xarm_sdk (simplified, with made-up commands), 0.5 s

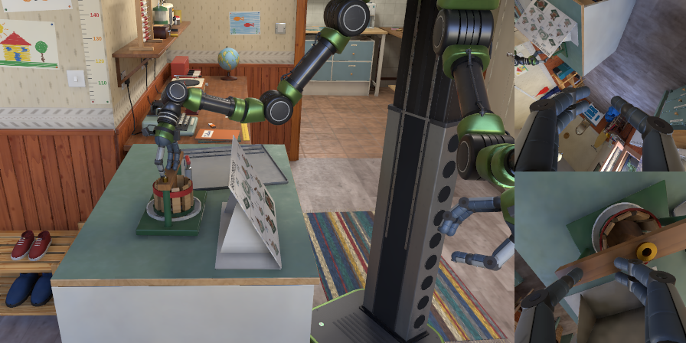R 709 -305 204, 1 1 -100, -74 -67 -1, 45, tips 0 -34 146, 12 28 147, -12 28 146. L 570 629 391, 38 -66 -64, 30 75 -59, 30, tips 0 24 145, 12 -23 147, -12 -23 147. Base. Camera 1191 1013 790, -49 -78 -39, -85 52 2
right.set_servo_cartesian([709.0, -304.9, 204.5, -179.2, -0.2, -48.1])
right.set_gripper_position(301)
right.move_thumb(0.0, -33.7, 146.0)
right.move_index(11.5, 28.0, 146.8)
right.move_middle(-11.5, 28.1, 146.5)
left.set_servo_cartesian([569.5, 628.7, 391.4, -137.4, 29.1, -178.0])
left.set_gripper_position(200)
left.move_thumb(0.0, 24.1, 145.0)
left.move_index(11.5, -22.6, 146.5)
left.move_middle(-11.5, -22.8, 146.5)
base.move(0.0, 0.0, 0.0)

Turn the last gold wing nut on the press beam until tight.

right.set_servo_cartesian([704.7, -320.0, 224.9, -180.1, 0.1, -49.5])
right.set_gripper_position(91)
right.move_thumb(0.0, -12.2, 139.2)
right.move_index(11.5, 12.4, 142.7)
right.move_middle(-11.5, 13.5, 142.5)
left.set_servo_cartesian([568.3, 628.3, 392.4, -137.3, 29.1, -178.0])
left.set_gripper_position(201)
left.move_thumb(0.0, 24.2, 145.0)
left.move_index(11.5, -23.1, 146.4)
left.move_middle(-11.5, -22.5, 146.4)
base.move(-0.3, 0.0, 0.0)
